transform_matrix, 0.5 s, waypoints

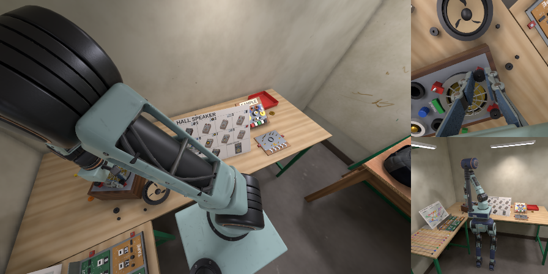R 340 359 953, 0 0 -100, -89 46 0, 23. Base. Head -24 52. Camera -11 105 1548, 56 -25 -79, -41 -91 0
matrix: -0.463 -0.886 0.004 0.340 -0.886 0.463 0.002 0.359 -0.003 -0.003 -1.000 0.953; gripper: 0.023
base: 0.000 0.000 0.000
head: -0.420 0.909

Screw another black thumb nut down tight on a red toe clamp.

matrix: -0.463 -0.886 0.002 0.340 -0.886 0.463 0.003 0.358 -0.004 -0.001 -1.000 0.957; gripper: 0.033
head: -0.419 0.908
